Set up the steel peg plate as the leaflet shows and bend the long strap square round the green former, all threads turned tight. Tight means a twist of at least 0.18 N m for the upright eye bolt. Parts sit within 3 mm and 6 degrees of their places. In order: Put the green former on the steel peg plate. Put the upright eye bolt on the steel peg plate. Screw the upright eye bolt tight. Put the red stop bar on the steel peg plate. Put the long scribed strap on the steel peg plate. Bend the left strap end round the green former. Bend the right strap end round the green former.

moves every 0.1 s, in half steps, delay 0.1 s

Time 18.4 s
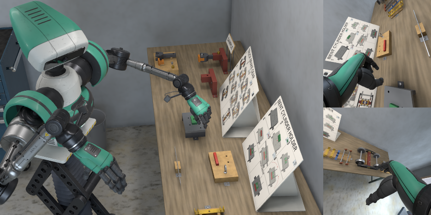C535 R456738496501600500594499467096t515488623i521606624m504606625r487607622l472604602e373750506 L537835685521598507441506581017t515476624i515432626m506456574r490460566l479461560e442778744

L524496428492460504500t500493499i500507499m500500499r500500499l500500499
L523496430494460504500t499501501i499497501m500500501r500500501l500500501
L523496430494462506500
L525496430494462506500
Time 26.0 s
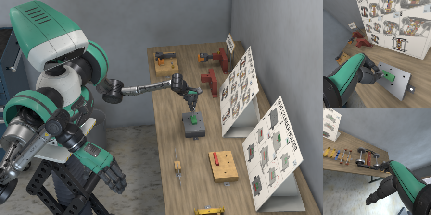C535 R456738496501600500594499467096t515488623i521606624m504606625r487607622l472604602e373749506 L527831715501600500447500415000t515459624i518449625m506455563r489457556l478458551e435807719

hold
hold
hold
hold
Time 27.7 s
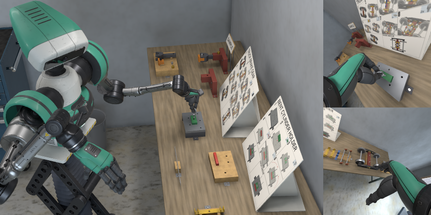C535 R456738496501600500594499467096t515488623i521606624m504606625r487607622l472604602e373749506 L528833714500600500447500415000t515459624i518449625m506455563r489457556l478458551e437807718

L498510508
L498510506
L499510502
L500510500
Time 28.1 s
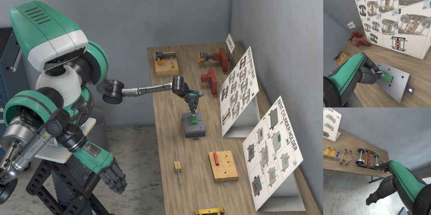C535 R456738496501600500594499467096t515488623i521606624m504606625r487607622l472604602e373749506 L528835715500600500447500415000t515459624i518449625m506455563r489457556l478458551e435807718

L501512498
L502512501
L502512501
L499510502
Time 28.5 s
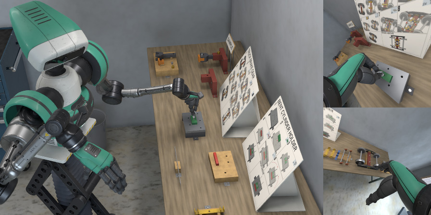C535 R456738496501600500594499467096t515488623i521606624m504606625r487607622l472604602e373749506 L528837715500600500447500415000t515459624i518449625m506455563r489457556l478458551e435808718

L499510502
L499508502
L500506500t501492498
Li500508497
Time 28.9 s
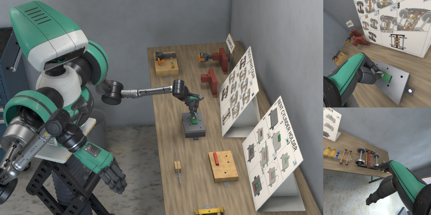C535 R456738496501600500594499467096t515488623i521606624m504606625r487607622l472604602e373749506 L528839715500600500448500415000t514459624i518450625m506455563r489457556l478458551e434808718

Lm500500501r500501501l500500501
hold
L500500500500512500500m500500502r500501502l501501502e494494517
L502502501500554500500m500501503r500501502l501501502
L502502501502594501500r500501502l501501502
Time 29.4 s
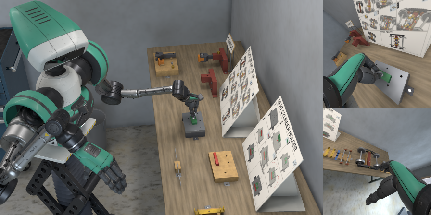C535 R456738496501600500594499467096t515488623i521606624m504606625r487607622l472604602e373749506 L528839715501600500445500416000t514459624i517449625m506455564r490458557l478459552e434808719

L499500502502614501500m500501502r500500502
L500502500500618500500l500500501
L500502500501620498500t501491497i502509497
L500502500499618497500t501490496i502511496
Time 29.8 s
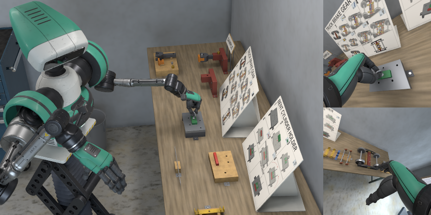C535 R456738496501600500594499467096t515488623i521606624m504606625r487607622l472604602e373750506 L529840715499600501401499484000t515459625i517449625m506456567r490458560l478460554e424794738

L502502501498612499500t501489496i502513495m500499499r500500499l501500499
L502502501498606499500t501488496i502514495m500499498r500500498
L502502501501604498500t502486495i503514494l500499498
L500502500499606497500t502485495i503515494m500500498r500499498
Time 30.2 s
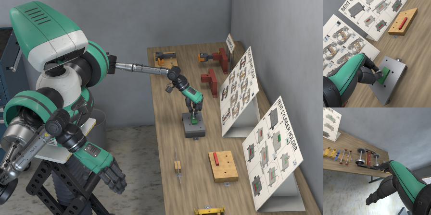C535 R456738496501600500594499467096t515488623i521606624m504606625r487607622l472604602e373750506 L529840714499600501414499550000t515459624i517449625m506456566r490458559l479460553e428783746

L501502498498610499500m500500498r500499498e579496477
L499504497500616500500t501488496i499513495l500500499
L497502497500618500500
L496502499500620500500t501488496i497512495
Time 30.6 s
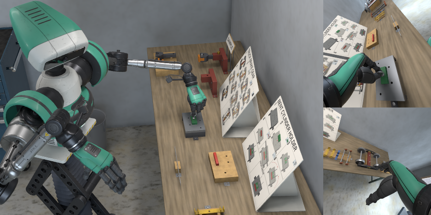C535 R456738496501600500594499467096t515488623i521606624m504606625r487607622l472604602e373749506 L529840714501600501483500599000t515458624i521451625m506455564r490457557l478459552e448781740

L498502499502620501500t502487495i499514494
L500502500502618501500t503484494i501515493
L502502501502586501500
L500500500502542501500
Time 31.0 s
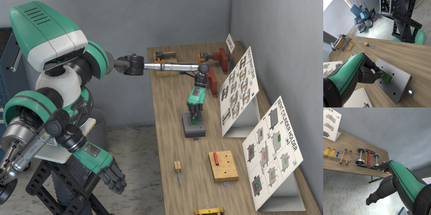C535 R456738496501600500594499467096t515488623i521606624m504606625r487607622l472604602e373749506 L528840714501600499560500580000t513458624i519451625m506455563r490457557l478459551e466779727

hold
Lm500499499r500499499
Ll501499499
hold
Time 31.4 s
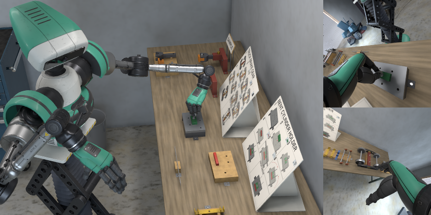C535 R456738496501600500594499467096t515488623i521606624m504606625r487607622l472604602e373749506 L528839714501600500567499574000t512458624i517450625m506455563r490457556l478459551e466779727

L503502497500498500500t504486495i502514494
L501502498500466500500t502494498i501506498
L501502498499422502500t499500500i498500500l500501501
L497500501499394502500t499503500i495496500m500501503r500502502
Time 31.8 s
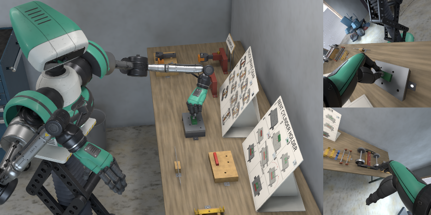C535 R456738496501600500594500467096t515488623i521606624m504606625r487607622l472604602e373749506 L528840714501600500555499584000t513458624i520451625m506454562r490456556l478458550e465779728

L499498502498386499500t501509500i497489500m500502507r500501503l501502505
L499498502498386499500t504516500i497479500m500502507r500502507l500501504
L499496502496386499500t505522499i497472497m500501507r500500505l501503504
L500496500496388499500t505520499i497473497m500500505r500501503l500501505
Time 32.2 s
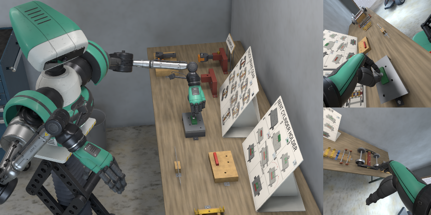C535 R456738496501600500594499467096t515488623i521606624m504606625r487607622l472604602e373749506 L528840714500600501470499595013t514473624i515433625m506457570r490459562l478460555e442780743

L500496500498390499500t503512499i499488499m500500502r500500502
L501496498498392499500t500500501i500502502m500500502r500500502e422524506
L501496498498392499500t499495501i501508503r500500502e430564475
L500496500498390499500t499494501r500500502e446578459
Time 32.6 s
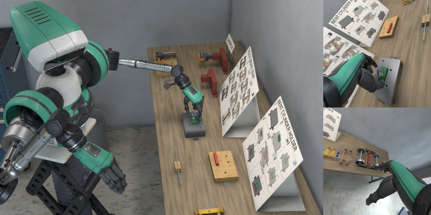C535 R456738496501600500594499467096t515488623i521606624m504606625r487607622l472604602e373750506 L528839714500600500418499557028t516483624i514423625m506457573r490459564l478461559e430780747

L502494501501386498500t499496500i501504500
L504494499501382498500i500503500r500501502
L504494499501380498500t500496500i500506500r500501501
L504496499500380500500i500505500
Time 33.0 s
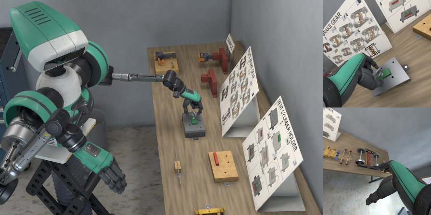C535 R456738496501600500594499467096t515488623i521606624m504606625r487607622l472604602e374750506 L528839714500600499404500470019t515478624i515429626m507457574r490459566l478461559e424799734

L503496499500382500500t500496500i500506500
L503496499502392501500t500496500i500506500
L502494501502430501500t499496500i500506500
L504494501t500496500i501506500
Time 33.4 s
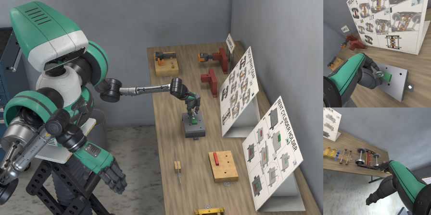C535 R456738496501600500594499467096t515488623i521606624m504606625r487607622l472604602e374750506 L528838714501600499443500418012t515473624i515436626m507457574r490460566l478461559e432807721

L501496503t500496500i501506500
Lt500496500i501506500
Lt500496500i500506500m500500501
L500498500500510500500t500495500i501506500
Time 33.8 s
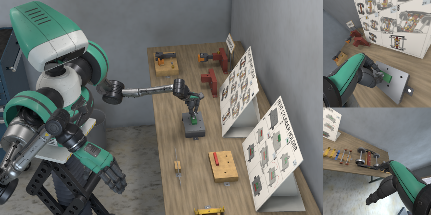C535 R456738496501600500594499467096t515488623i521606624m504606625r487607622l472604602e374750506 L529838715500600500448500415004t515469624i516443626m507457574r490460566l478461559e435808718

L500500500500550500500t500495500i501506499
L500500500502592501500t500495500
L498498499503614499500t500495500e439448585
L496498499501618498500t500495500i499500500
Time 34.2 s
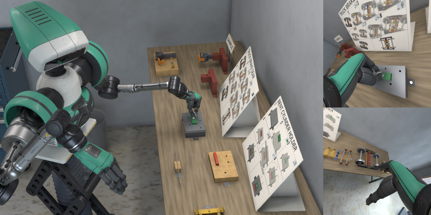C535 R456738496501600500594500467096t515488623i521606624m504606625r487607622l472604602e374750506 L529838714499600501417500444000t515463624i517448626m507457575r490460566l478461559e430805725

L496498499498618499500t500495500
L497498497498618499500t500497499i501506498
L498498499499614497500t500494497i503513495m500500497r500500498l501500499
L498498499499610497500t500489495i503519492r500500497l501500497e531446533
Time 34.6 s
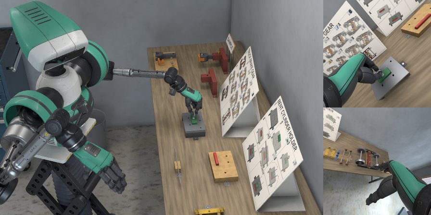C535 R456738496501600500594499467096t515488623i521606624m504606625r487607622l472604602e373750506 L528838714499600501405499532000t516459624i517446626m507457574r490460566l478461559e425787744

L498496499499610497500t501488495i503517493m500500497
L498494499499612497500i502514495m500500497r500500497
L498494499499614497500m500500497r500500497l501499498
L498494499500616500500m500500497l501499498
